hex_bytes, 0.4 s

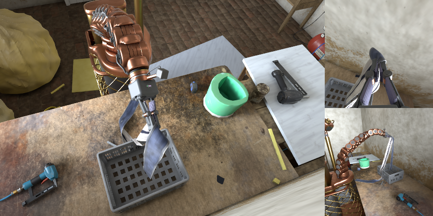R -1 543 256, 29 33 -90, -72 -54 -44, 2. Camera 1236, 4 87 50, 100 -4 0

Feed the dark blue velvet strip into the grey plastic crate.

4F05A4A8B91E67C7F8FFF
